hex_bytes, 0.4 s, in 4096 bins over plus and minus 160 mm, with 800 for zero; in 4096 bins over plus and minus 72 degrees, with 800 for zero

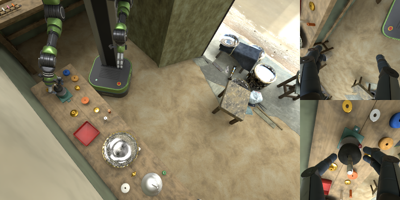R -551 1099 550, 0 100 0, 26 0 97, 63, tips 0 -41 145, 12 39 147, -12 39 146. L -123 1069 777, -2 90 -43, 4 43 90, 126, tips 0 75 145, 12 -74 147, -12 -74 147. Base. Camera 1226, 8 91 40, 100 -9 0

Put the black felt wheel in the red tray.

7FC7FA80280080080094480083D8008007BD8008007C2800800800800800800800000800800800800800800800800800800800800
